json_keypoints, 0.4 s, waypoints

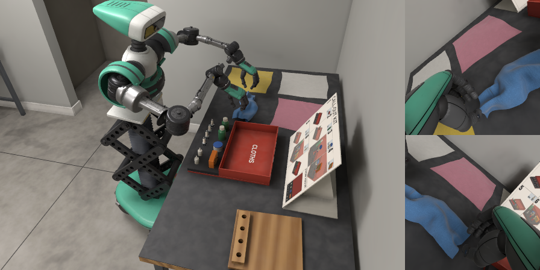R 500 61 81, 1 8 -100, 100 7 2, 22, tips 16 29 124, 21 64 125, 4 67 125, -12 68 121, -27 70 109. L 520 277 67, 0 -8 -100, -99 11 -1, 20, tips 15 -30 123, 21 -65 125, 4 -66 125, -13 -68 122, -28 -70 109. Base. Camera 722 -1254 975, -23 74 -63, 96 26 -5
{"right": {"points": [498.4, 50.7, 200.8, 479.0, 59.1, 80.8, 520.7, 62.1, 81.6], "thumb": [15.7, 28.7, 123.6], "index": [21.1, 64.4, 125.0], "middle": [4.0, 66.6, 125.1], "ring": [-12.3, 67.9, 121.4], "little": [-27.4, 69.7, 109.2]}, "left": {"points": [520.0, 287.3, 186.4, 499.8, 279.2, 66.7, 539.7, 275.0, 67.0], "thumb": [15.4, -30.4, 123.1], "index": [21.0, -64.7, 124.8], "middle": [4.1, -66.3, 125.0], "ring": [-12.9, -68.3, 121.9], "little": [-27.8, -70.3, 109.0]}, "base": [0.0, 0.0, 0.000]}

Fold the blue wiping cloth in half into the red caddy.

{"right": {"points": [488.8, 56.3, 168.8, 467.0, 64.5, 48.8, 513.0, 67.9, 49.6], "thumb": [15.4, 26.4, 124.9], "index": [21.1, 66.9, 125.2], "middle": [4.0, 67.6, 125.1], "ring": [-12.4, 67.8, 121.4], "little": [-27.4, 69.5, 109.2]}, "left": {"points": [520.0, 284.8, 170.1, 496.7, 277.2, 50.3, 542.8, 272.3, 50.7], "thumb": [15.3, -25.8, 124.8], "index": [21.2, -67.7, 125.5], "middle": [4.1, -68.0, 125.2], "little": [-27.7, -70.2, 109.0]}, "base": [-0.2, 0.0, 0.000]}
